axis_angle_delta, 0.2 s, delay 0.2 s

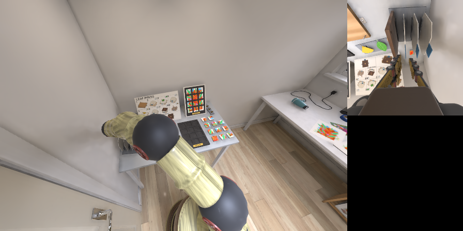R 583 498 227, 56 4 -83, -5 100 1, 24. Base. Camera 56 193 933, 68 -4 -73, -6 -100 0

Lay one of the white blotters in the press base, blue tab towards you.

position: -0.2 0.3 -3.8; rotation: -0.91 0.28 0.30 0.1
base: 0.0 0.0 0.0
